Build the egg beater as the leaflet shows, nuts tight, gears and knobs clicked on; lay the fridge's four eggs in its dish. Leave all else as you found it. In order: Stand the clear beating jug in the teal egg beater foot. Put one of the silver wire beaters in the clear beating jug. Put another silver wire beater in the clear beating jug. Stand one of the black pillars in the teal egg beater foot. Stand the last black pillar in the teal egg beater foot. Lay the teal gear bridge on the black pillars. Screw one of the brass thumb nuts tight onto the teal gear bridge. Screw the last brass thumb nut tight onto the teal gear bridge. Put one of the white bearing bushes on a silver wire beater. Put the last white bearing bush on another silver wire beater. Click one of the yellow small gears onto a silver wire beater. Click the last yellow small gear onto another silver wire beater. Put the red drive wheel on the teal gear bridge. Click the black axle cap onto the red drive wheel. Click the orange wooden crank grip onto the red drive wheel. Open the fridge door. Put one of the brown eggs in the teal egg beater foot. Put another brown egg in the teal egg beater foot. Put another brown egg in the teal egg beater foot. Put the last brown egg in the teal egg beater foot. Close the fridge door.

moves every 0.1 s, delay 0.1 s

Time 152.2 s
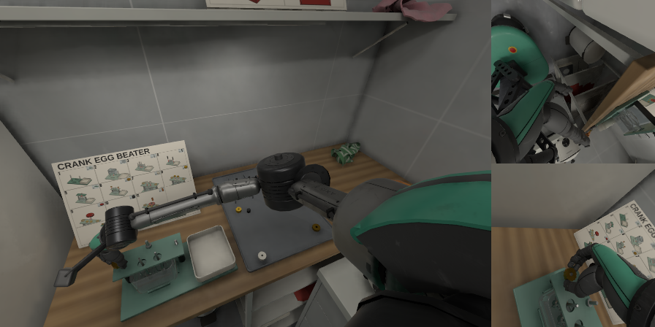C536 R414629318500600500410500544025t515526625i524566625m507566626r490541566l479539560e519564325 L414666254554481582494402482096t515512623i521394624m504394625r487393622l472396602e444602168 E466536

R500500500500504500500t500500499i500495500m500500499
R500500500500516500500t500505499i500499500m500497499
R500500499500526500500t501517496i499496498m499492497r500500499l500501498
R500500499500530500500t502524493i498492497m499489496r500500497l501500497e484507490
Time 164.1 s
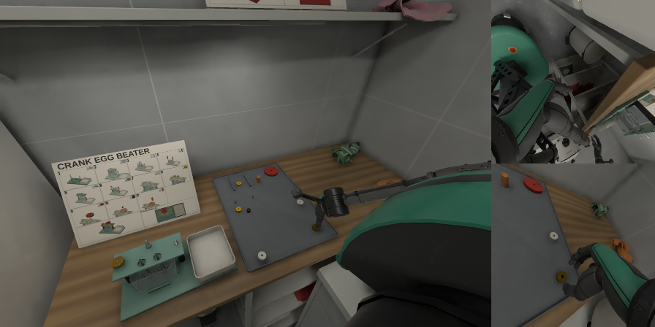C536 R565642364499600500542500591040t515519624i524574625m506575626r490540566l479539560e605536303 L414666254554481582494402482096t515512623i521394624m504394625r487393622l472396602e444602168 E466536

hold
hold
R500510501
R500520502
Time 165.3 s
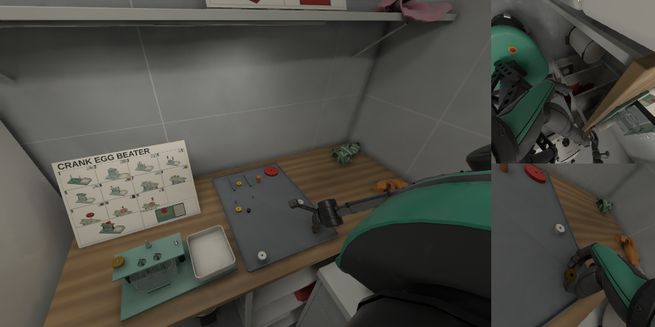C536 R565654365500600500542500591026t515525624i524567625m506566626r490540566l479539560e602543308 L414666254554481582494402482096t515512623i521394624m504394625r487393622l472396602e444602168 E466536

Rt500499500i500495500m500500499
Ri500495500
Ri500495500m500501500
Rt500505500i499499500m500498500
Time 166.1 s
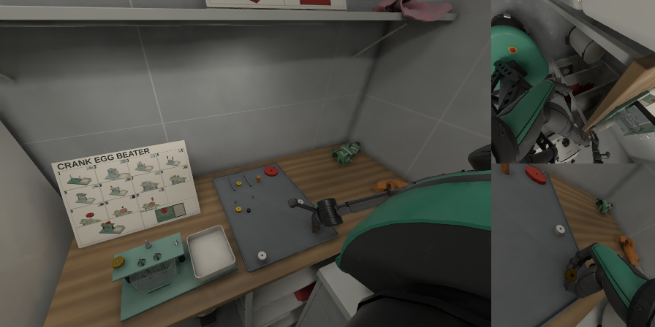C536 R564651364500600500542500591022t515526624i524562626m507565625r490540564l479539557e602543307 L414666254554481582494402482096t515512623i521394624m504394625r487393622l472396602e444602168 E466536

R457484490500491500500t501514496i499493497m499493497r500500497
R449487487500490500500t501516496i499492497m500492497r500500497l500500498
R447488487500490500500t501518495i499491497m500491496r500500497l500500498
R447488488500490500500t501520494i498490497m500490496l500500498
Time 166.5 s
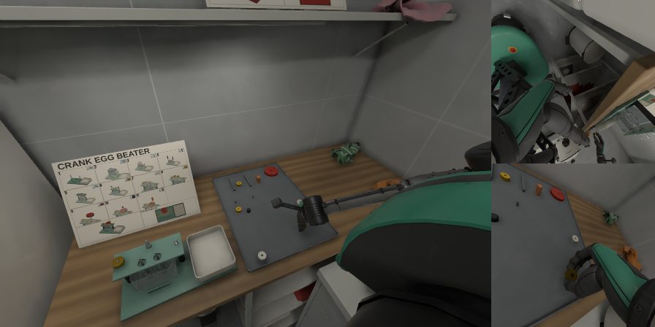C536 R549645361500600500532500595021t515527624i524561625m506564625r490540561l479540555e601543309 L414666254554481582494402482096t515512623i521394624m504394625r487393622l472396602e444602168 E466536

R447488488500490501500r500501497l500501498e485513514
R448487488500489501500l500501498e483512515
R448487487500489500500
R448488487499490500500
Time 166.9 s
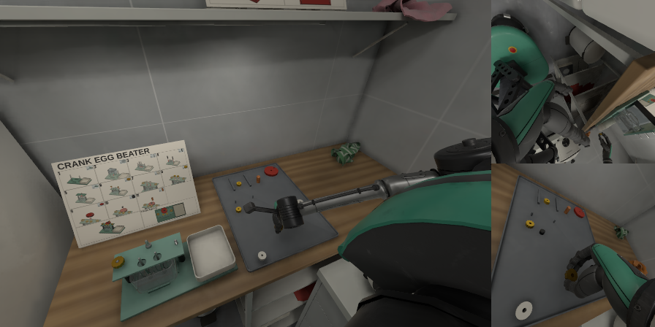C536 R525639355500600501516499599020t515527624i523561625m506564625r490541557l478541552e595549314 L414666254554481582494402482096t515512623i521394624m504394625r487393622l472396602e444602168 E466536

R447488487499490500500r500501499l500501499
R448488488500490500500
R448488487500490501500
R448487488500490501500r499502499e467512515
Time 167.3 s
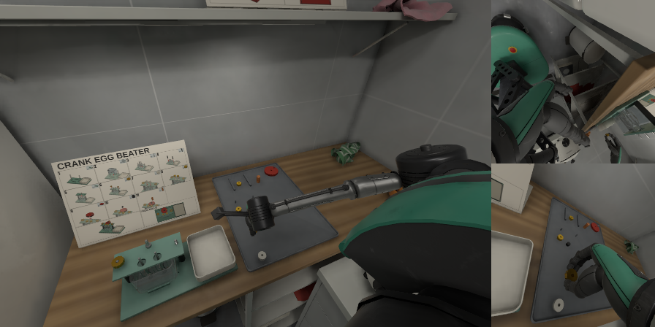C536 R503634349500600500501500600020t515527624i523561625m506564625r490542556l478542551e585556321 L414666254554481582494402482096t515512623i521394624m504394625r487393622l472396602e444602168 E466536

R448487488500490500500e464511515
R448488487500489500500e461509514
R448488487500489500500
R448487488500490501500
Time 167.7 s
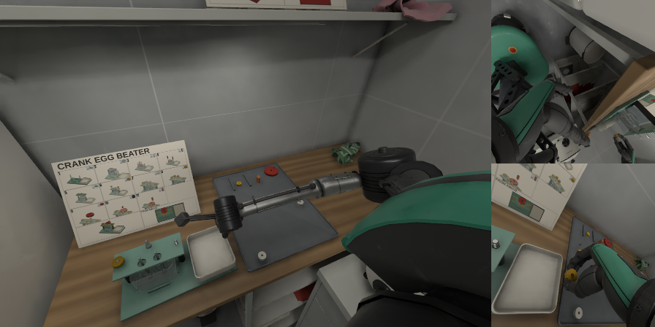C536 R484630344500600500488500599020t515527624i523561625m506564625r490543556l478542551e570561327 L414666254554481582494402482096t515512623i521394624m504394625r487393622l472396602e444602168 E466536

R448487487500490501500
R450488488500490500500
R453489489500491500500
R461491491500493501500e467500502
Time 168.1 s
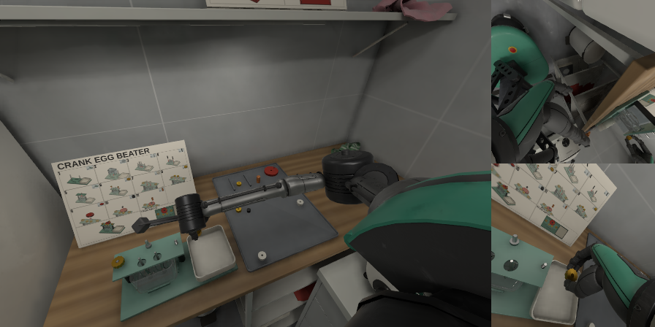C536 R462625339500600500473500596020t515527624i523561625m506564625r490543556l478542551e553565330 L414666254554481582494402482096t515512623i521394624m504394625r487393622l472396602e444602168 E466536

R471492492500494501500
R484495496
hold
hold
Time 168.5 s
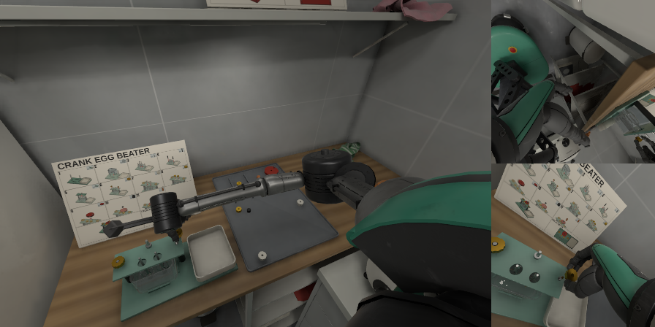C536 R450622336500600500465500594020t515527624i523561625m506564625r490543556l478542551e543565330 L415666254554481582494402482096t515512623i521394624m504394625r487393622l472396602e445602168 E466536

hold
hold
hold
R497502496
R495505493
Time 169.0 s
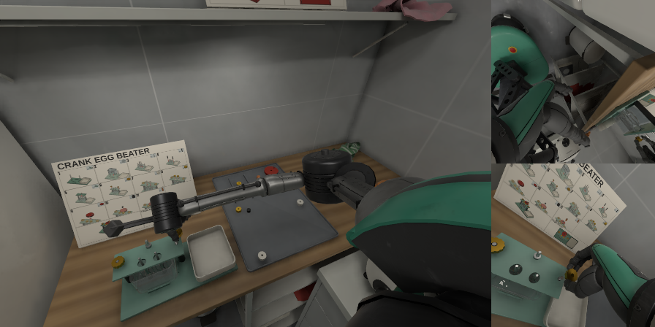C536 R450622336500600500466500594020t515527624i523561625m506564625r490543556l478542551e542565330 L414666254554481582494402482096t515512623i521394624m504394625r487393622l472396602e444602168 E466536

R495506493
R496504495
R499504498
R501505501
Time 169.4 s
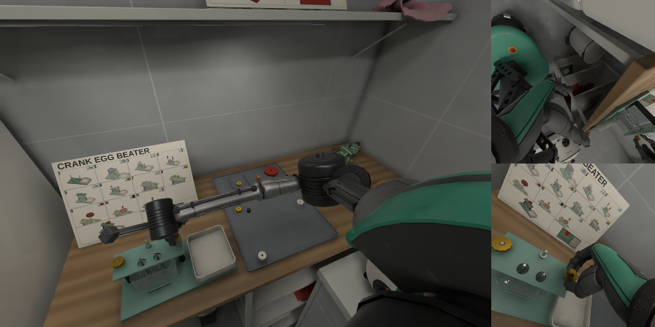C536 R448624334500600500466500594020t515527624i523561625m506564625r490543556l478542551e540566329 L414666254554481582494402482096t515512623i521394624m504394625r487393622l472396602e444602168 E466536

R501505502
R500504501
R500502500
hold
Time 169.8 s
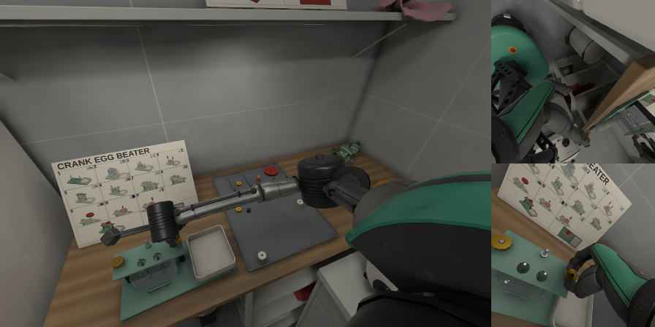C536 R448626334500600500466500594020t515527624i523561625m506564625r490543556l478542551e540567329 L414666254554481582494402482096t515512623i521394624m504394625r487393622l472396602e444602168 E466536

hold
R500501500t502525492i499488496m499488495
R500504500t501519494i499491497m499490496
R500504500t500507499i499497499m500497499
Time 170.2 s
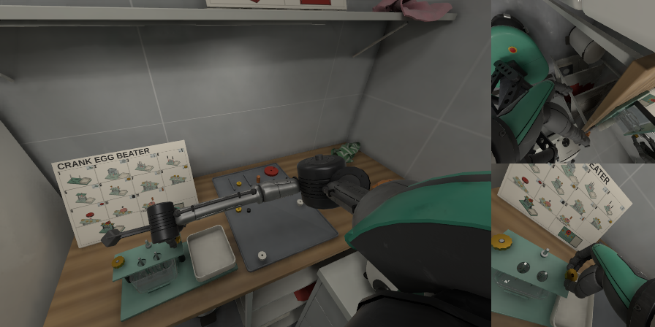C536 R448626334500600500466500594020t515527624i524561625m506564625r490543556l478542551e540567329 L414666254554481582494402482096t515512623i521394624m504394625r487393622l472396602e444602168 E466536

R500502500t500499500i499502500m501501500
R502500500t500498500i499502500m501502500
R504500501t500498500i500503500m500502500
R510501510t500498500i500503500m500502500
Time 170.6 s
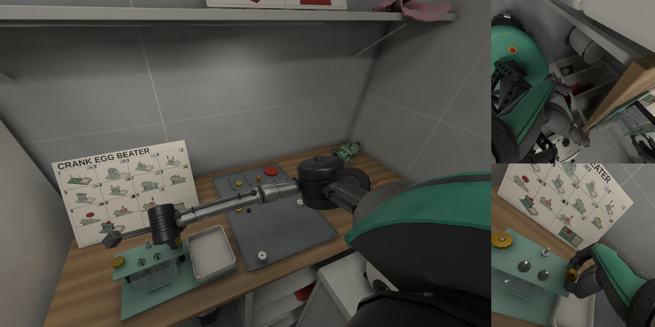C536 R448628334500600500466500594025t516525624i523563625m507566625r490543556l478542551e540568329 L414666254554481582494402482096t515512623i521394624m504394625r487393622l472396602e444602168 E466536

R512500516t500497500i500502500m500503500
R492500508m500502500e492497501
R470500492t500501499e469501497
R474499477t503503499
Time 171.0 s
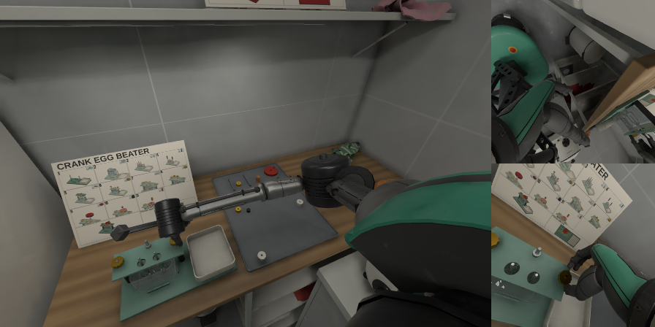C536 R449628338500600500466500594033t513519625i523565625m506568625r490543556l478542551e542567329 L414666254554481582494402482096t515512623i521394624m504394625r487393622l472396602e444602168 E466536

R495499474t506508499
R523500488t501505500i500503500r500498504l500499503
R538500507i500504500m500501500r500499504
R529501522i500503500m499494499r500499503
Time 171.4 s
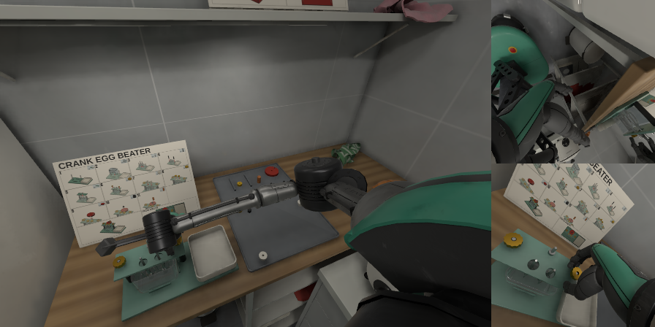C536 R449628331499600501465499594033t516523624i524568625m507576627r490542558l478541552e540568328 L415667254554481582494402482096t515512623i521394624m504394625r487393622l472396602e445602168 E466536

R506502524m499494498r500500502l500500502e505493503
R476499511m500499499r500499503
R461499492r500499505
R472499477r500499503l501500502
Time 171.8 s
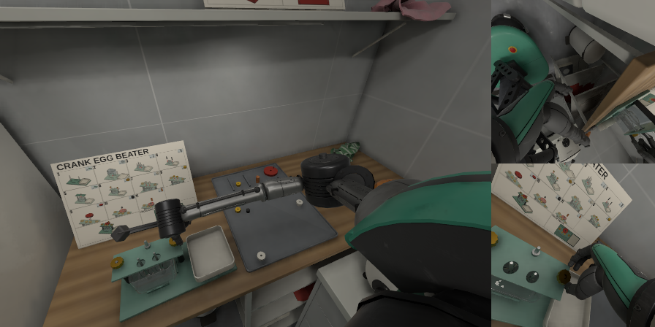C536 R447628337500600500466500594034t508520624i524569625m506569625r490541561l478541555e541566329 L414666254554482582494402482096t515512623i521394624m504394625r487393622l472396602e443602168 E466536

R494499475t509508500m500501501r500500502
R524501488m500500501r500500501
R539500507t501501500r500500502l500500501e536493506
R530501522t499500500
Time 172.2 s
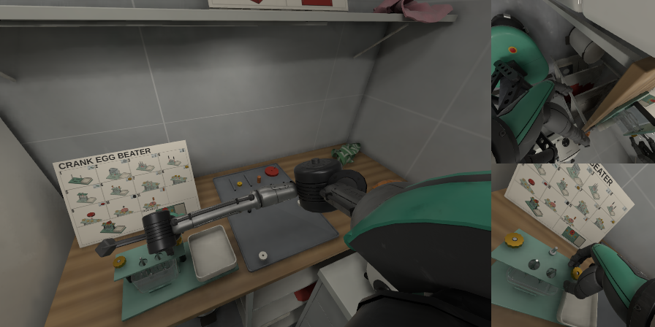C536 R447628330499600500465499594032t516524624i524569625m508574627r490541564l478541557e540569328 L415667254554481582494402482096t515512623i521394624m504394625r487393622l472396602e445602168 E466536

R506501524m499494498l500499501
R476500511m500499499
R461500493
R472499477t503501500l501500501
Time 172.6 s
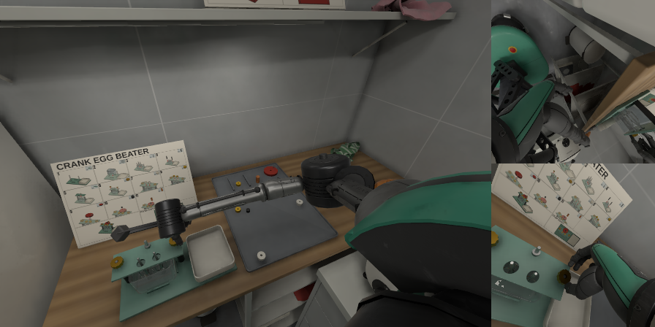C536 R447628337500600500466500594034t507520624i524569625m506569625r490540566l478540558e541567329 L414666254554482582494402482096t515512623i521394624m504394625r487393622l472396602e443602168 E466536

R495499475t510509500e492502498
R524500488t504504500l500499501
R539499508t501501500l500499501
R529501522t499500500
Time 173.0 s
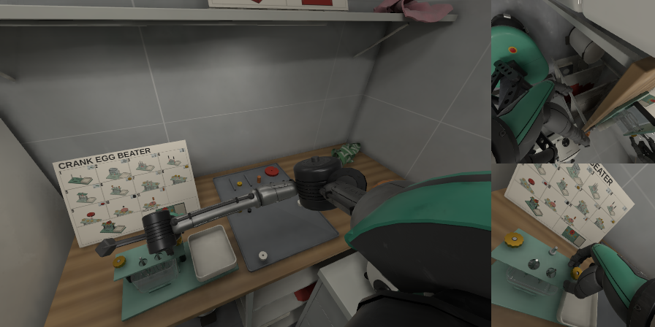C536 R447628330499600500465500594032t516525624i524569625m508575626r490540566l479540559e540568328 L415667254554481582494402482096t515512623i521394624m504394625r487393622l472396602e445602168 E466536

R506502524m499494499
R476500511m499499500
R461500493e463502497
R472499477
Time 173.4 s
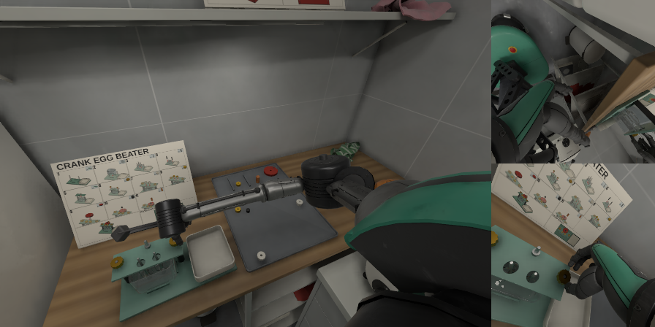C536 R447628337500600500466500594034t507520624i524569625m506569625r490540566l478539559e541567329 L414666254554482582494402482096t515512623i521394624m504394625r487393622l472396602e443602168 E466536

R494498475t510508500
R524500488t503504500
R539500507t501501500
R530501522t499500500m500494499
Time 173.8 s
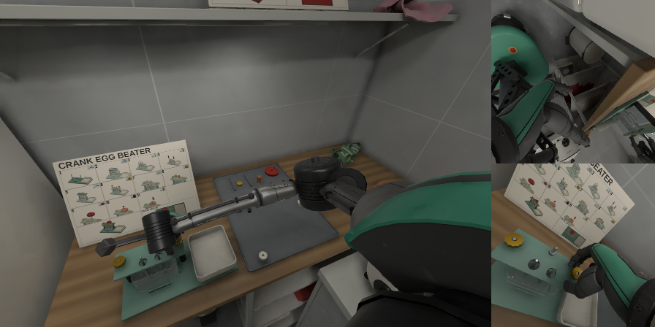C536 R449628331499600501465499594033t516525624i524570625m507576627r490540566l478539559e540568328 L415667254554481582494402482096t515512623i521394624m504394625r487393622l472396602e445602168 E466536

R506502524m500494499
R476500511m500499500e477498500
R461500492e462502497
R472499477
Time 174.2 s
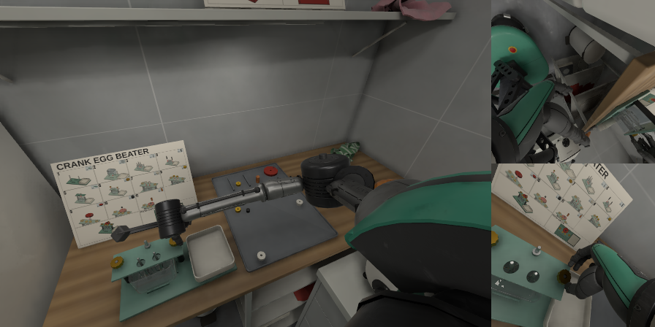C536 R447629337500600500466500594034t507520624i524569625m506569625r490540566l478539559e541567329 L414666254554482582494402482096t515512623i521394624m504394625r487393622l472396602e443602168 E466536

R495499475t510508500
R524500489t503503500
R539499508
R529501522t499500500
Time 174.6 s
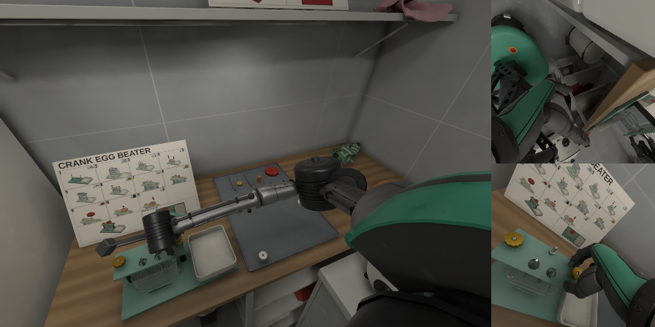C536 R449628331499600500465499594034t516524625i524570625m507576627r490540566l478539559e540568328 L415666254554481582494402482096t515512623i521394624m504394625r487393622l472396602e445602168 E466536

R506502524m500494498e505493503
R476500511m500499500
R461499492
R472499477
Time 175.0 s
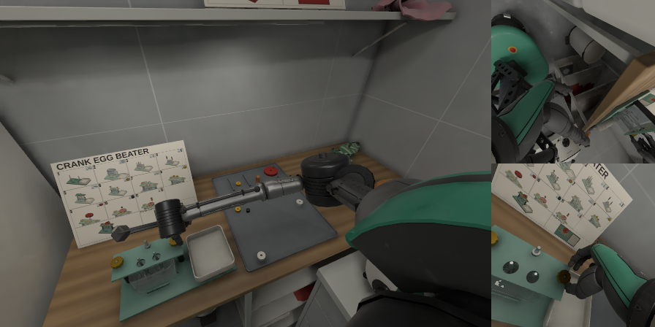C536 R449628338500600500466500594031t512523624i524569625m506569625r490540566l478539559e541566329 L414666254554482582494402482096t515512623i521394624m504394625r487393622l472396602e443602168 E466536

R495499475t510509500
R524500488t503504500e520498503
R539499507t501501500
R529501522t499500500m499494498
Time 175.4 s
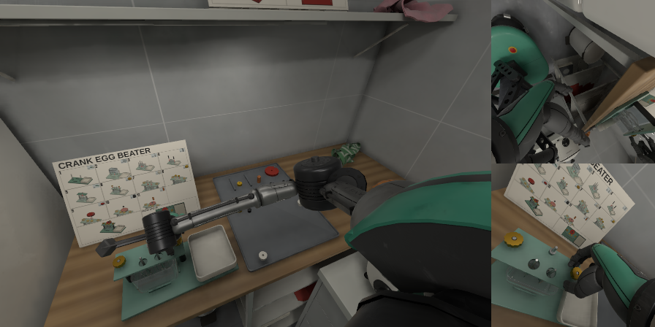C536 R449628331499600501465499594033t516525625i524570625m507577627r490540566l478539559e540568328 L415666254554481582494402482096t515512623i521394624m504394625r487393622l472396602e445602168 E466536

R506502525m499494498
R476500511m500499500
R461499492
R472499477e472503496
